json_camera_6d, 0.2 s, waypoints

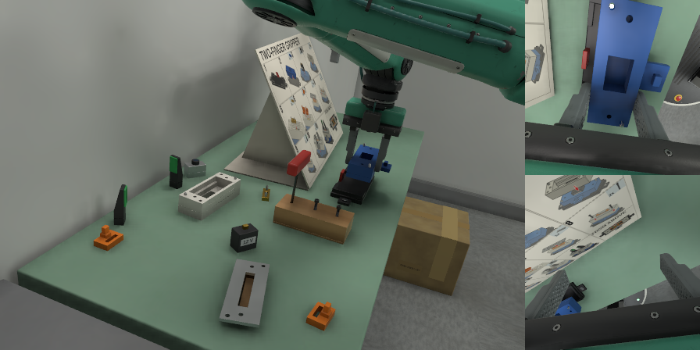R 217 -300 1186, -11 91 41, 67 -23 71, 110. L 207 -28 959, -13 90 41, 92 26 -29, 49. Camera 1217, 12 -91 -41
{"right": {"position": [0.217, -0.300, 1.186], "rotation": [-0.736, -0.351, 0.578, 0.667, -0.232, 0.708], "gripper": 0.110}, "left": {"position": [0.207, -0.028, 0.959], "rotation": [0.371, -0.340, 0.864, 0.920, 0.260, -0.292], "gripper": 0.049}}

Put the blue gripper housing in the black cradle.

{"right": {"position": [0.216, -0.300, 1.185], "rotation": [-0.735, -0.354, 0.578, 0.668, -0.234, 0.707], "gripper": 0.110}, "left": {"position": [0.202, -0.022, 0.962], "rotation": [0.371, -0.341, 0.864, 0.920, 0.259, -0.293], "gripper": 0.039}}
